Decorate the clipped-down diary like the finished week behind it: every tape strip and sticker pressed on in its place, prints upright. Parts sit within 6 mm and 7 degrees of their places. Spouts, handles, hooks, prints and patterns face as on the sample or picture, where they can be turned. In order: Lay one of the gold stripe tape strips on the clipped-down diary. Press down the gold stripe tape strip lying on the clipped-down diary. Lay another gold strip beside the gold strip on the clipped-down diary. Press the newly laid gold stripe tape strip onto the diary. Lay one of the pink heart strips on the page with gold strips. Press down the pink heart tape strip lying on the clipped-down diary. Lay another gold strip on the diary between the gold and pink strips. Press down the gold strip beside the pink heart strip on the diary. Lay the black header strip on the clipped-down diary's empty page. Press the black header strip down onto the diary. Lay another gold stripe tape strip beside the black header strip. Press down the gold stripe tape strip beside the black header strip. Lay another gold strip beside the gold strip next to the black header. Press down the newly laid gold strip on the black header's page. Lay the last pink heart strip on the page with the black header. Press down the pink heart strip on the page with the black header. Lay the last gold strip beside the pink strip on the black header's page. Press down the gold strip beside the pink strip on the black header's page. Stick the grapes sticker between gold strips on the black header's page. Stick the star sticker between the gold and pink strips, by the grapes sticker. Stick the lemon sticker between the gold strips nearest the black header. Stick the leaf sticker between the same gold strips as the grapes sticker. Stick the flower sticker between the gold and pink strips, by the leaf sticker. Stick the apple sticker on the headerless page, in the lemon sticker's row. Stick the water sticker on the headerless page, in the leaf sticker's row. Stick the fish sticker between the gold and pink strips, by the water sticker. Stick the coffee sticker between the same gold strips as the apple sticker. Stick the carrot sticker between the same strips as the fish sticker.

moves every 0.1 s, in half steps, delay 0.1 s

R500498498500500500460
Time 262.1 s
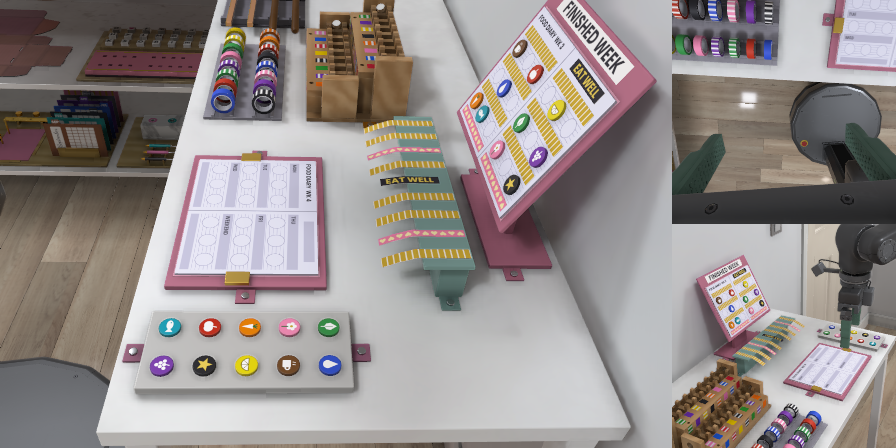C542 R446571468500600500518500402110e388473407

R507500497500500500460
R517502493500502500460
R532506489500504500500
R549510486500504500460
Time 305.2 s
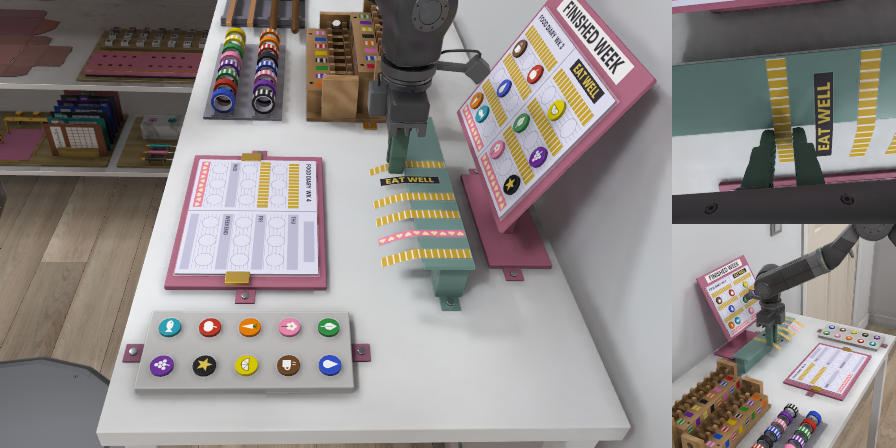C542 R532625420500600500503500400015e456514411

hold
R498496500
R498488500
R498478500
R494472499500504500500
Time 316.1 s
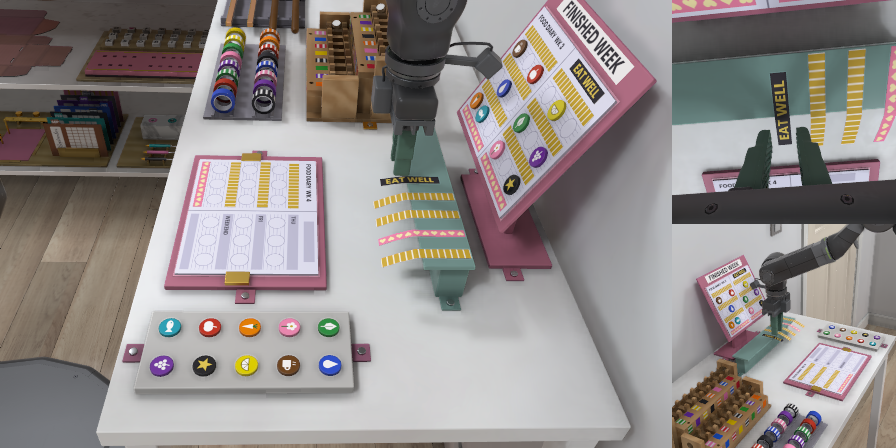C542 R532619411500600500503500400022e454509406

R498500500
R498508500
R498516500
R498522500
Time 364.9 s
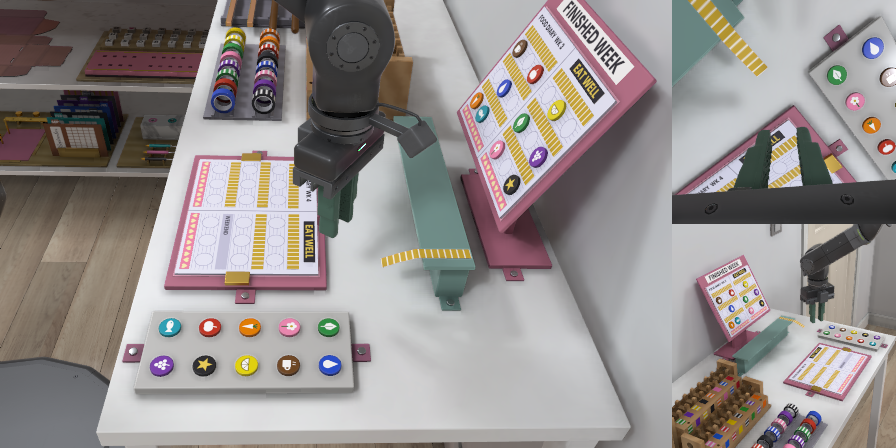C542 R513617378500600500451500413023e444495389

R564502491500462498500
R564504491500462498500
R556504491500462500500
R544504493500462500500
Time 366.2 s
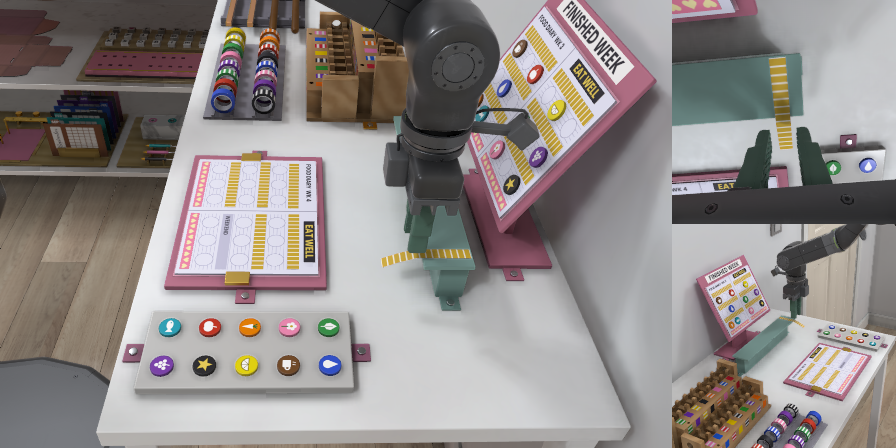C542 R533619375500600500503500400023e457509387

R498522502
R498518500
R498512500
hold
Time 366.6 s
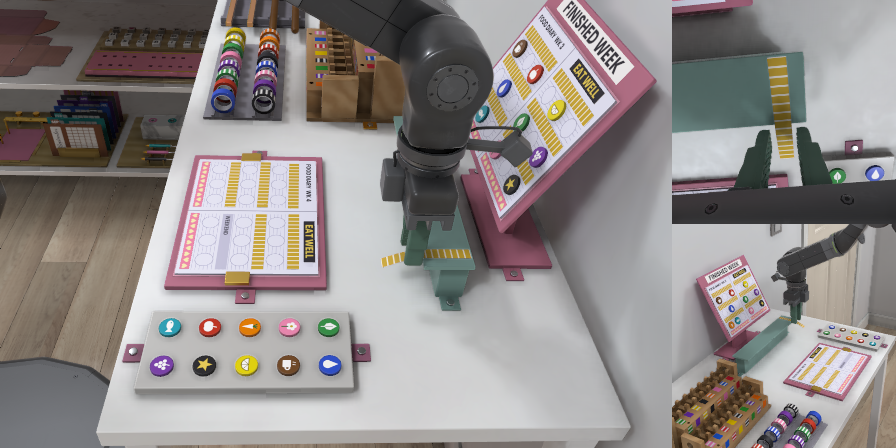C542 R533624375499600500503500400023e459511388

R498500500
R498498500500500498495
hold
hold
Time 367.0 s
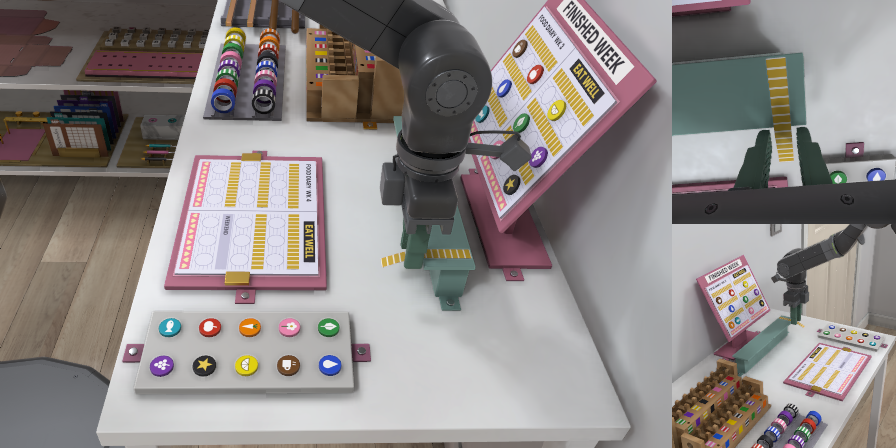C542 R533625375500600500503500400023e459512387

R498498502500500500495
hold
R498498500498500500495
hold
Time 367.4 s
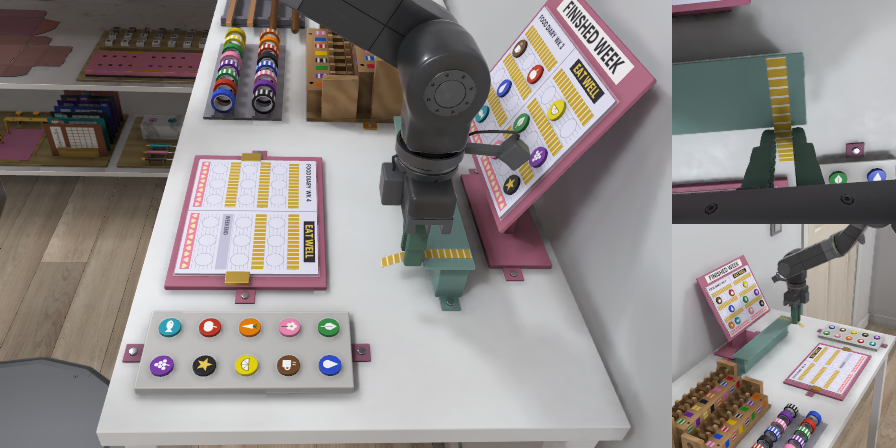C542 R533625375500600500503500400015e459511387

R498498500500500500500
hold
R498488500
R498478502
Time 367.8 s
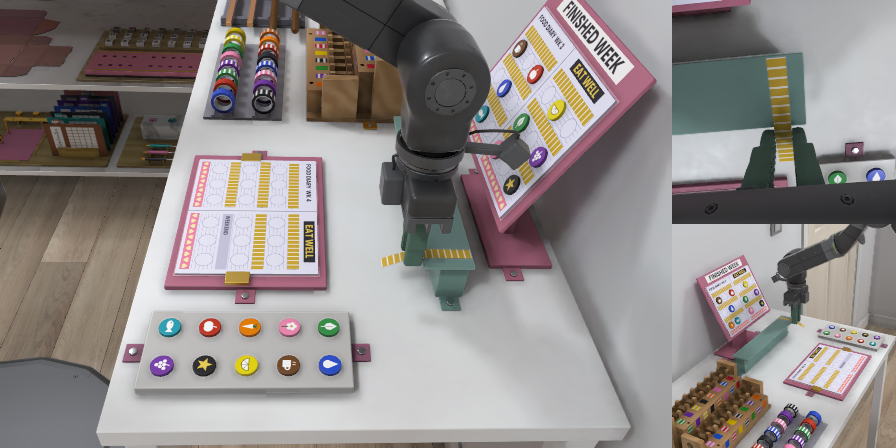C542 R533625375500600500503500400015e459511388

R495470503500504500500
R489472504500512500500
R481476507500522500500
R468482511500530500500
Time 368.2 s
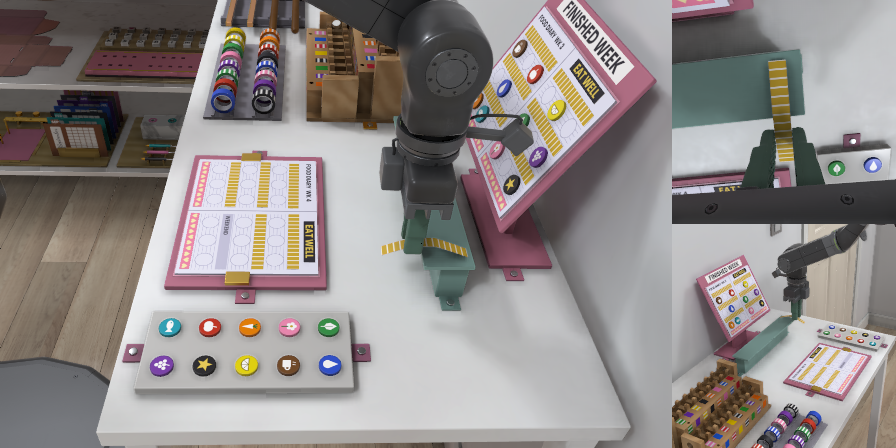C542 R533620376500600500499500400015e457508388

R457490517500536500500
R448496522500538500500
R443498523500538500500
R443498523500538500500
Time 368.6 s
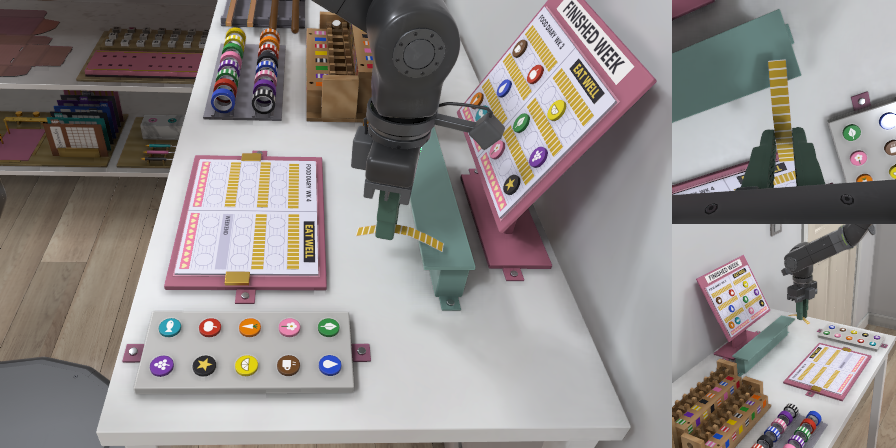C542 R524618379500600500474500404015e451502389

R444498521500538500500
R444500521500538500500
R443500523500538500500
R444500521500538500500
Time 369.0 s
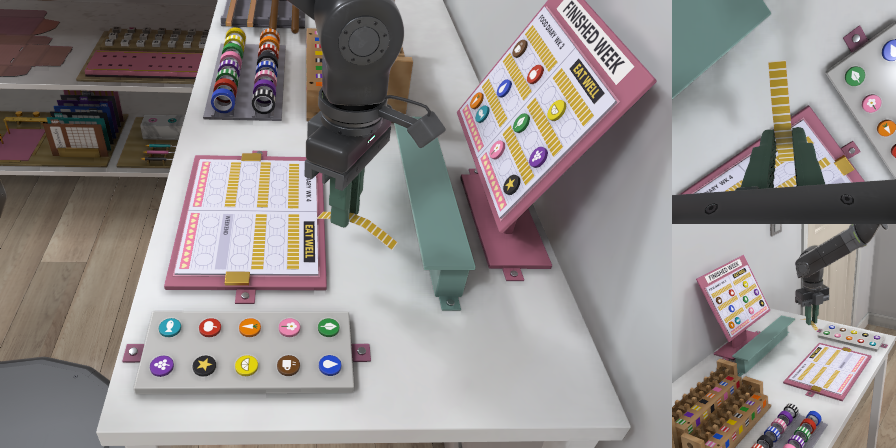C542 R512618384500600500447500415015e444496392

R444508521502538500500
R444516521502538500500
R444522521500540500500
R443526523500540500500
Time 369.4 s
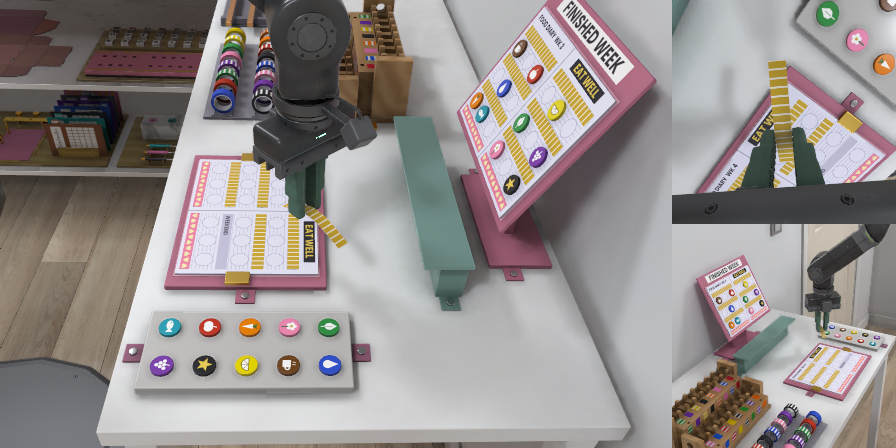C542 R500620388500600500425500434015e439492394

R441530522500538500500
R444532521500538500500
R444530521500538500500
R444526521500538500500
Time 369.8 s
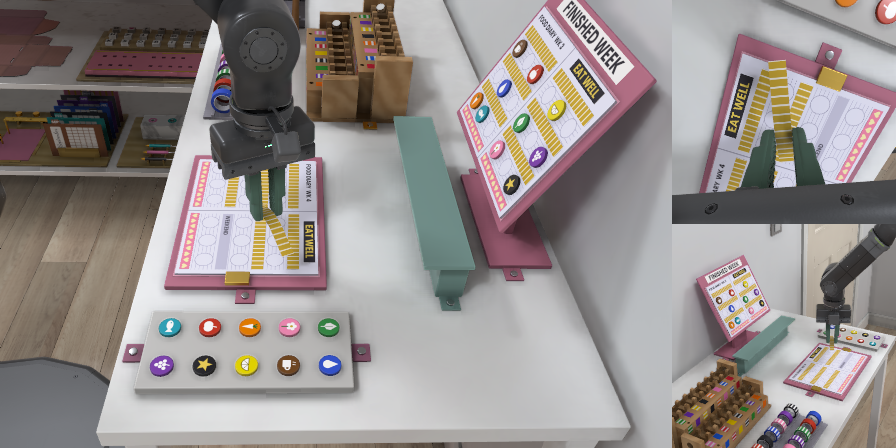C542 R488626393501600500409500459015e436490398

R450520518500538500500
R459514515502538500500
R470508511502530500500
R479504506500522500500
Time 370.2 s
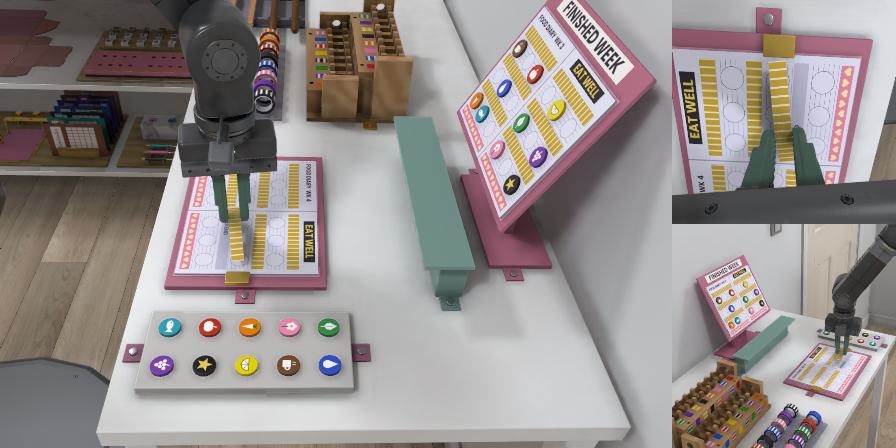C542 R478631397500600500401500487015e435490402

R489500504500512500500
hold
hold
hold
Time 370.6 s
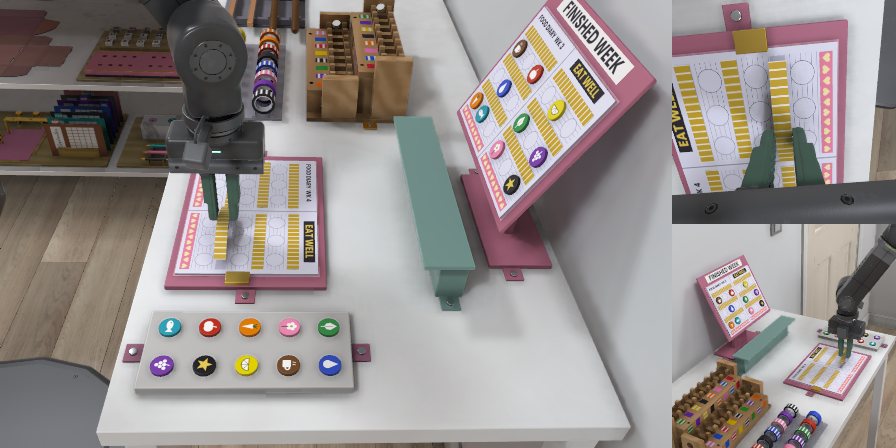C542 R475632399500600500400500497015e434490403

R498510498
R498520498
R498524498
R498522498
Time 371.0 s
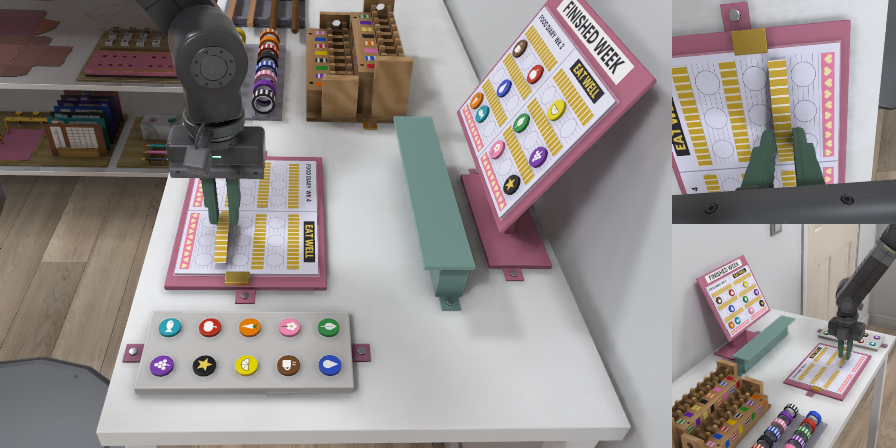C542 R475634398500600500400500497015e436491403

R498518500
R498512500500500500510
R498506500500500500507
hold
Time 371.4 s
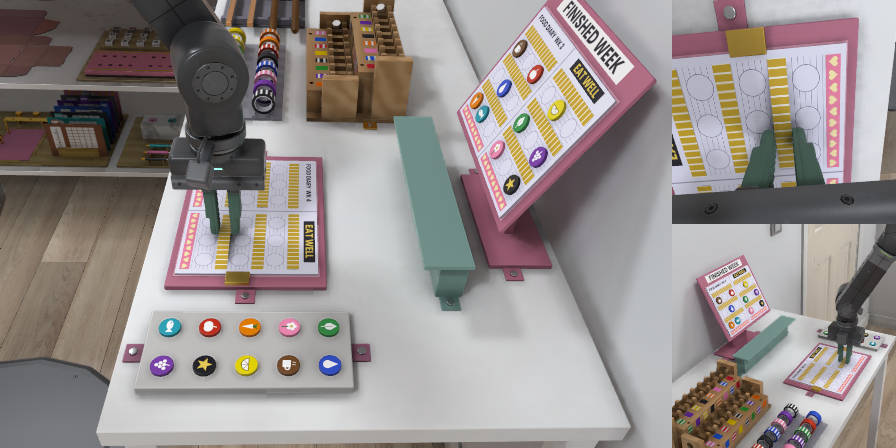C542 R475638398500600500400500497015e439494404

hold
hold
hold
R498496500
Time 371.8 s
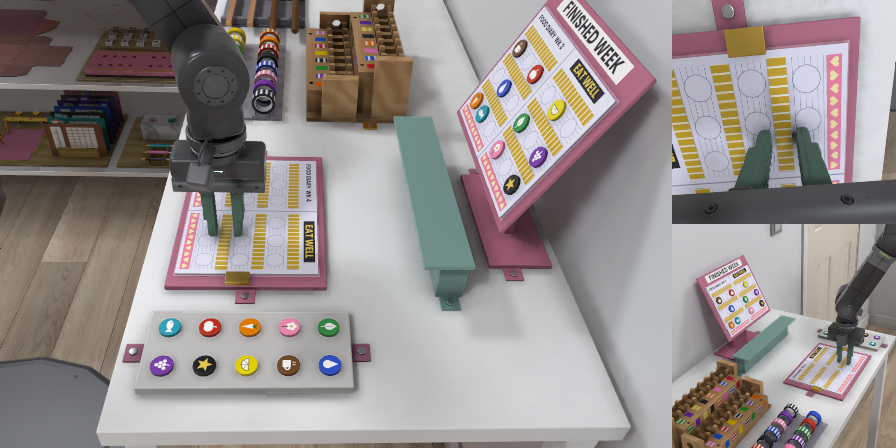C542 R475638398500600500400500497022e440494404

R498490500
R501484504
R508486514500500498500
R515492521501500496500
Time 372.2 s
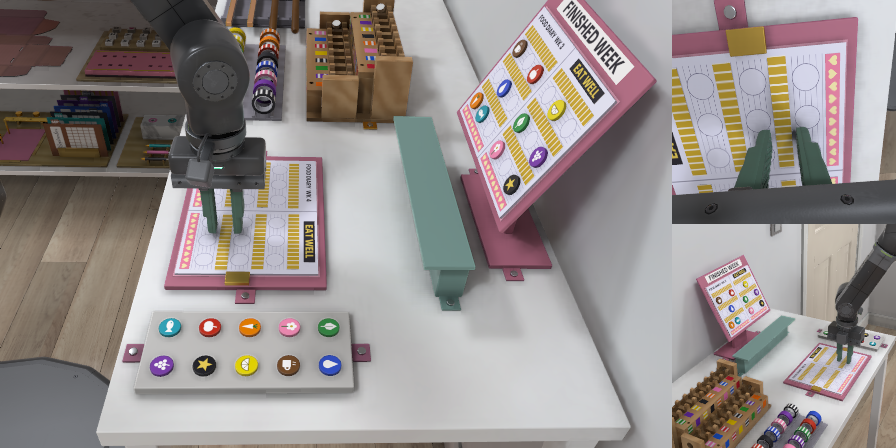C542 R475637399500600500400500497022e438493404

R517500521
R513508518500500498500
R507514509500500498500
R500516502
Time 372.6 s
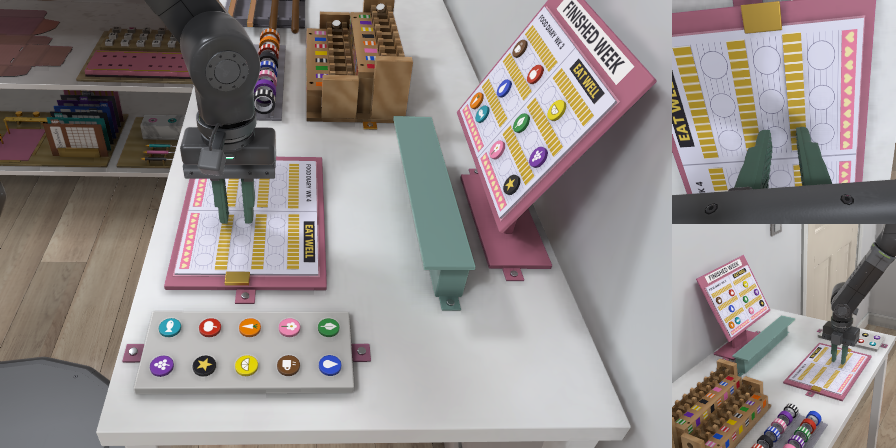C542 R479637403502600500400502497022e439494406

R498514498
R498512498
R498504498
R497496495
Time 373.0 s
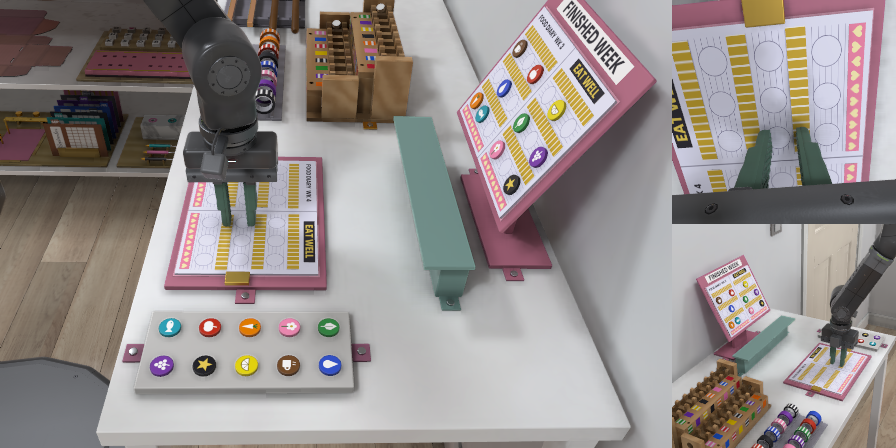C542 R479638403502600500400502497022e440495407

R497490479
R499486461
R500492455
R500502464
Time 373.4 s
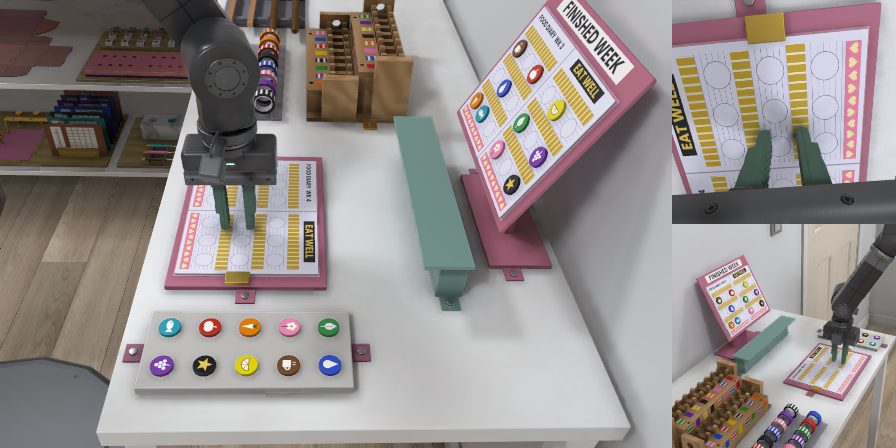C542 R479637399502600500400502497022e439494404

R499510480
R499512494
R498512500
R498510500
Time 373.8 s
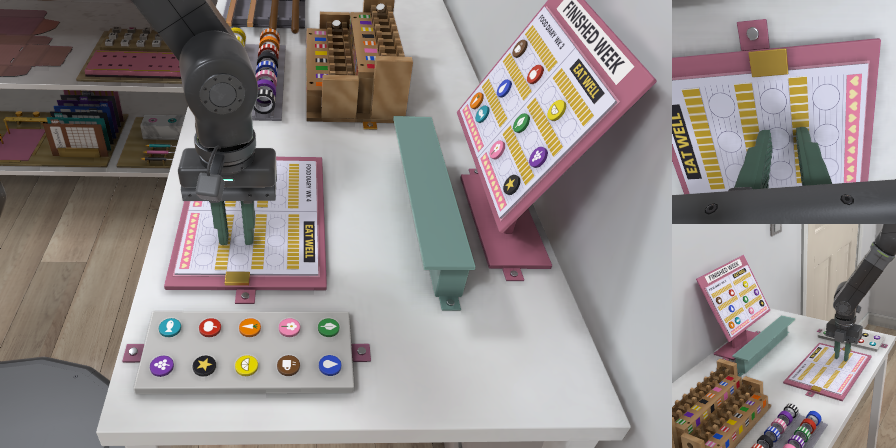C542 R479638394502600500400502497022e441495401

R498504500
R498494498
R499488480
R499486461
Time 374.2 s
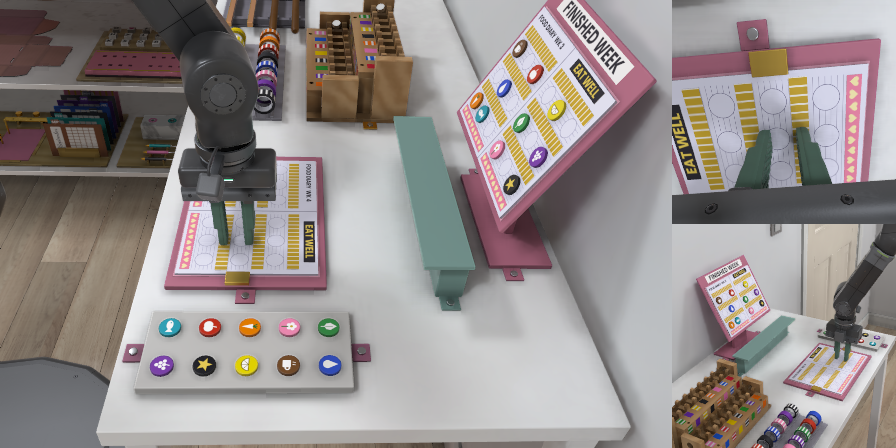C542 R479638394502600500400502497022e441495401

R499494457
R500502465
R499510480
R499512494
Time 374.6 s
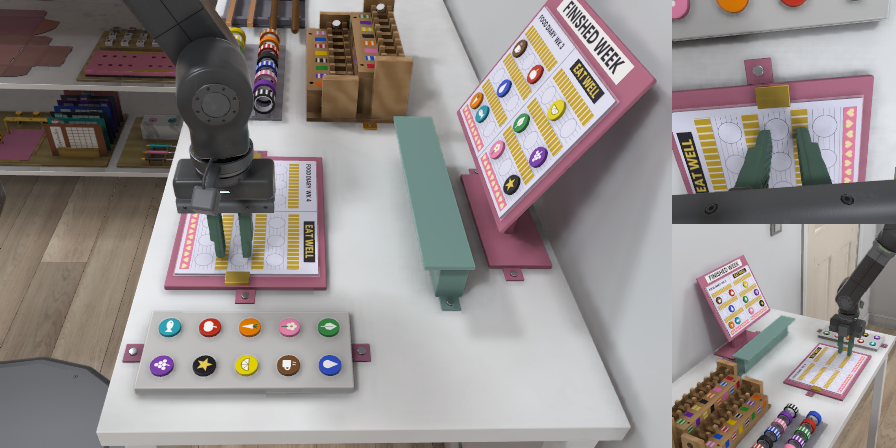C542 R479637386502600500400502497022e441494396

R498512500
R500510502
R500514502499500504500
R500516502498500510500
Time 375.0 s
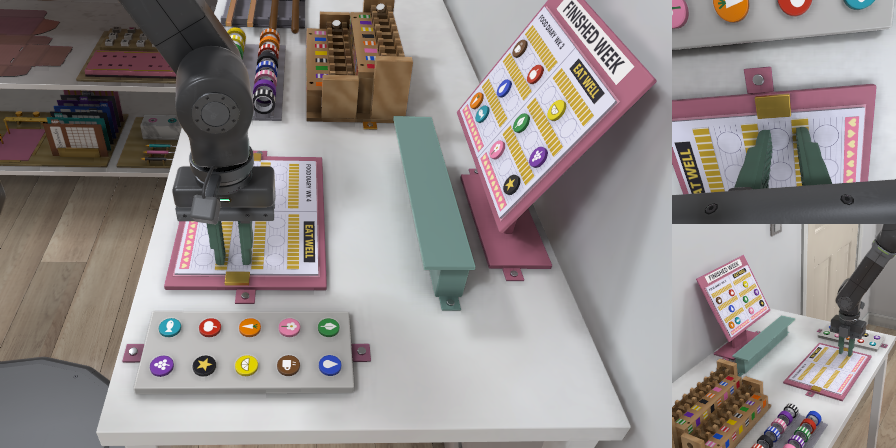C542 R479638385502600500400502497022e443495395

R500516502499500504500
R500516502501500496500
R498516502
hold
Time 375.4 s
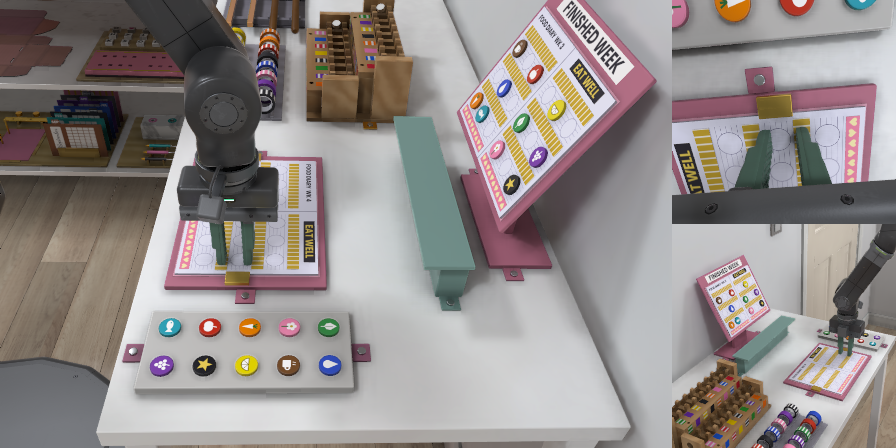C542 R480639385500600500400500497022e443496395

hold
R496500501
R496482499500500500510
R494470489
R488468474
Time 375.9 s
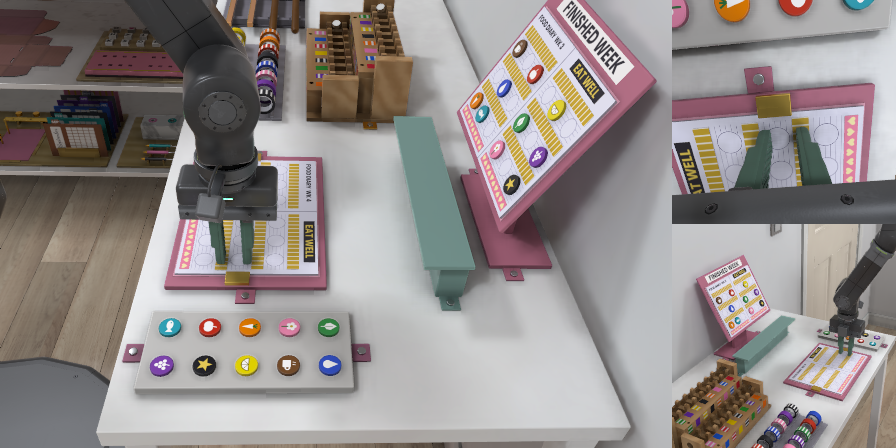C542 R479637385499600500400499497022e442495395

R481478454
R476486437
R473492420
R467496407
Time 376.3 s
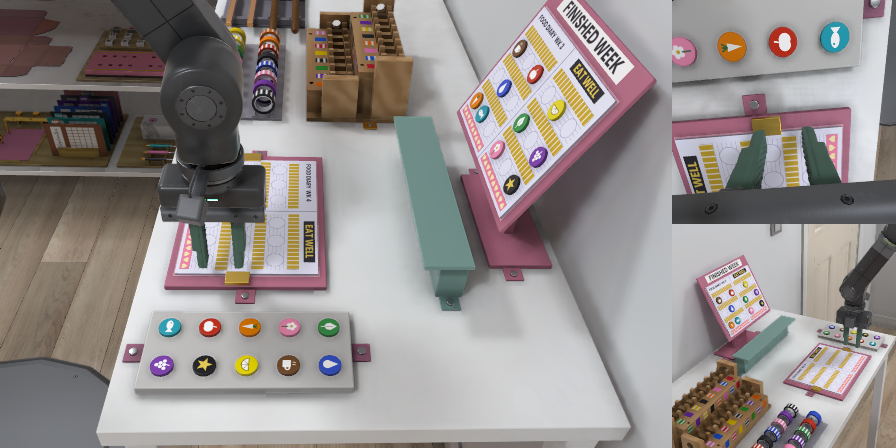C542 R476632376500600500400500497032e438490389

R466500403
R465502405
R469506418
R475508435
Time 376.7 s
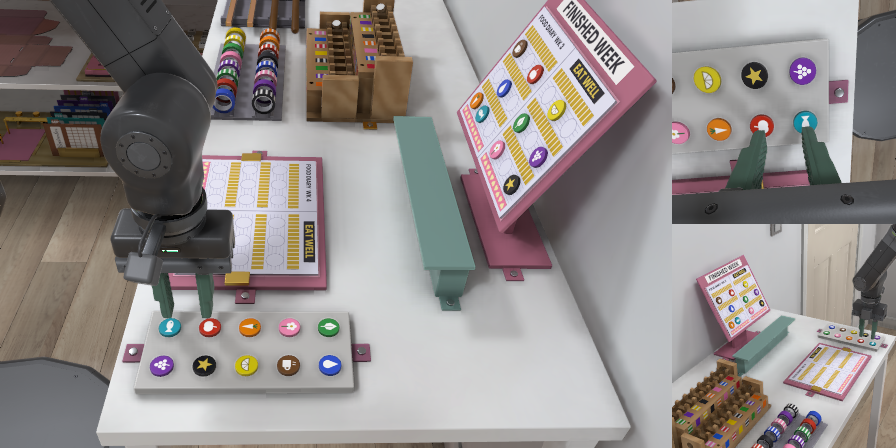C542 R469632355500600501400500497032e436489375

R481508454
R489508472
R494506487
hold
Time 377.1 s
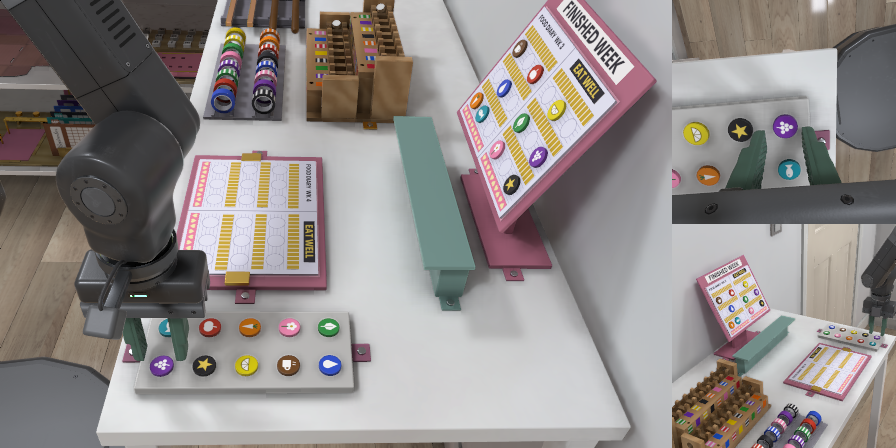C542 R465634344500600500400500497032e437491368

hold
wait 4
R500500502
hold
hold
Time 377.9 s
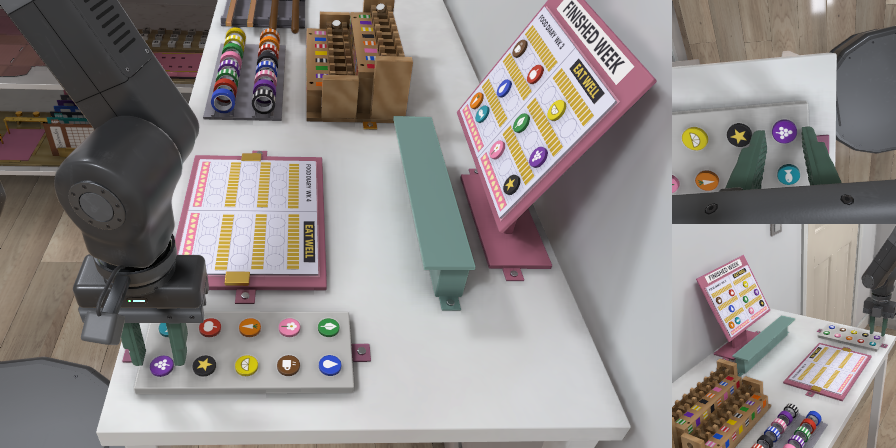C542 R465635344500600500400500497032e437491367

hold
R498510500
R496520499
R496518501
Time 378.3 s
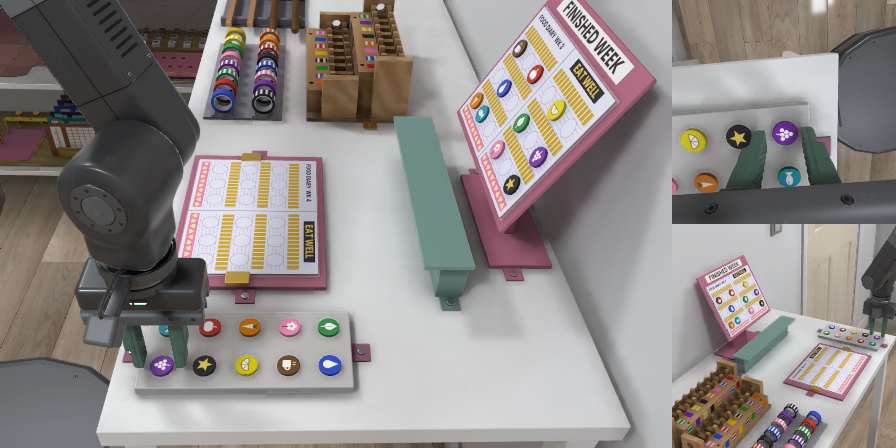C542 R465636344500600500400500497032e438492367

R498510502
hold
hold
R498500500500500498485
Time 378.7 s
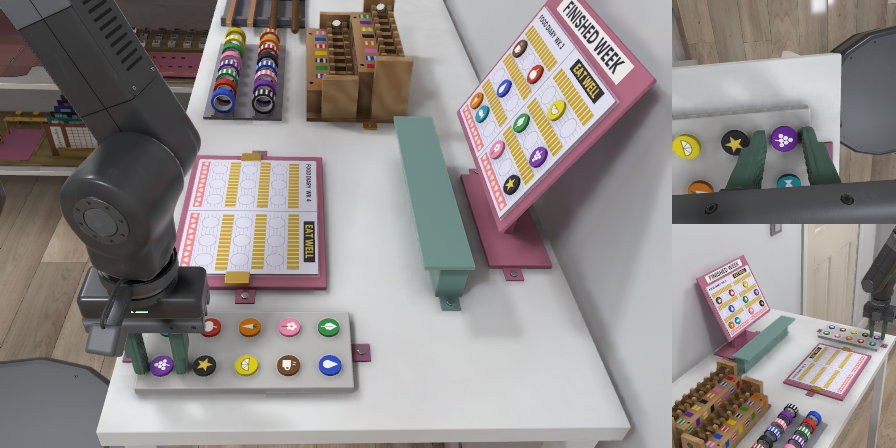C542 R465639344500600500400500497032e440494367

hold
hold
hold
hold
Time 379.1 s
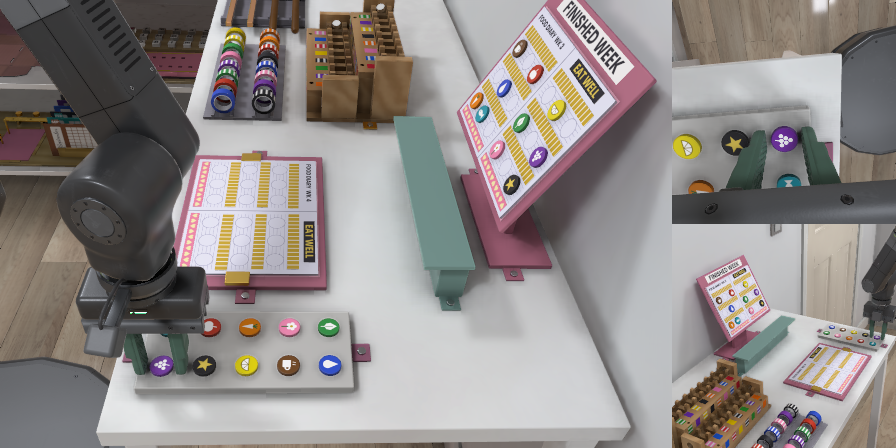C542 R465639344500600500400500497024e440494366

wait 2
R496500501
R492498501
R490498500500500498500
R487498502499500496500
R492496501500500490500
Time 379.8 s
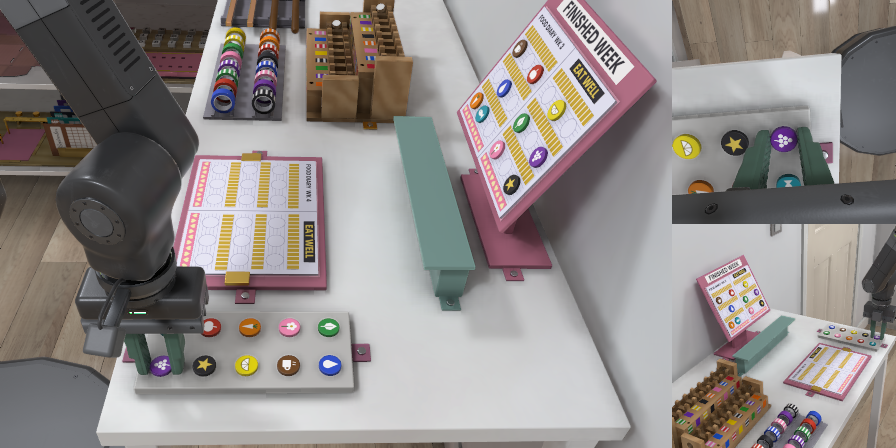C542 R464639344500600500400500497019e440493366

R496496501502500490500
R498498500501500494500
hold
hold
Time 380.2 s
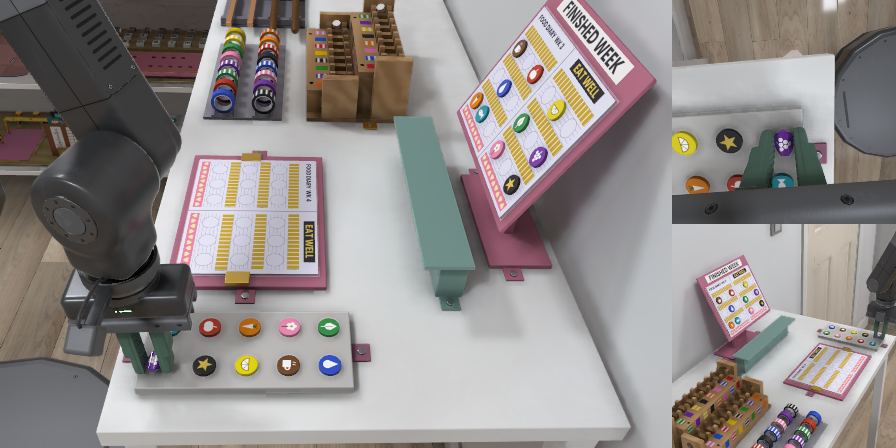C542 R464638344506600500400506497017e438492366

R504478513500500500506
R509460528500500502500
R518464550
R527482568500500502500
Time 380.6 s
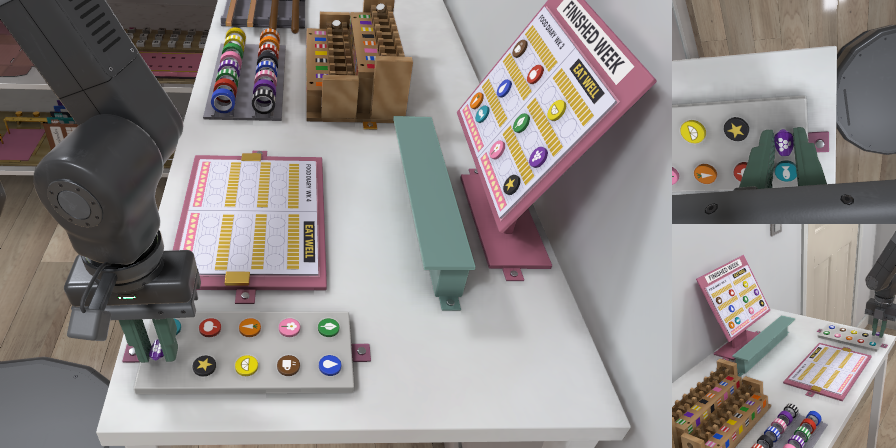C542 R465634346506600500400506497017e435489369

R533494583499500504500
R537498594
R538500598502500502500
R538500596502500502500
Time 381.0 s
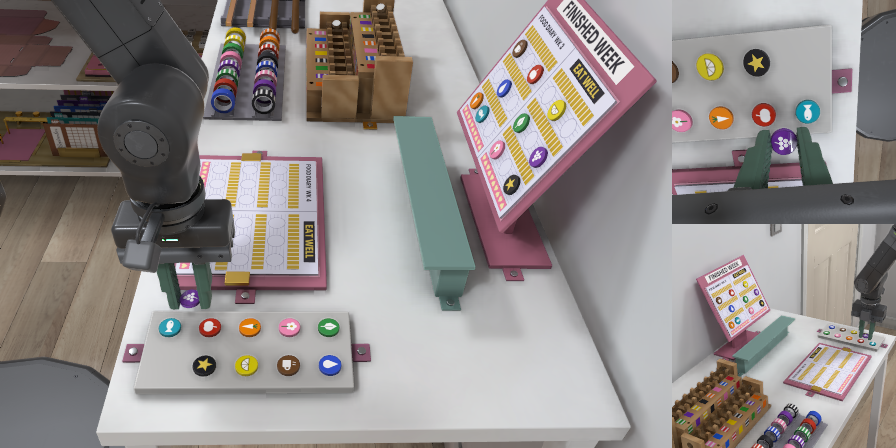C542 R472632363503600500400503497023e436489381

R533502583501500504500
R527504568
R519506546
R509508530500500502500
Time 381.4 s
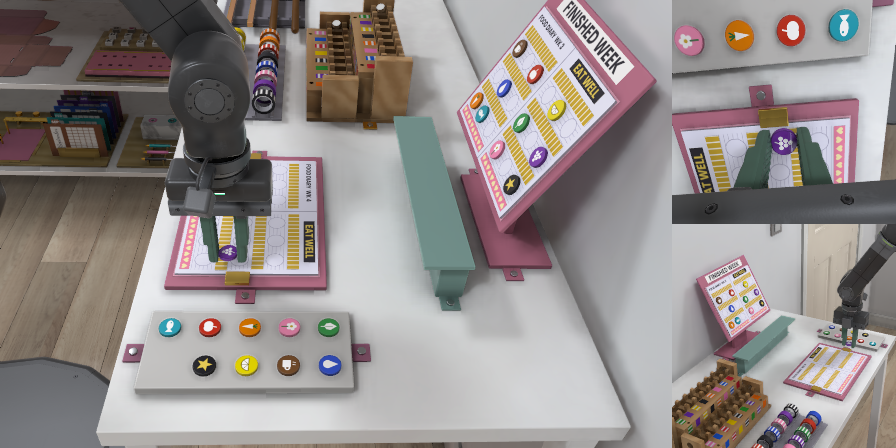C542 R479632382501600500400501497023e438491392

R504506515
hold
hold
hold
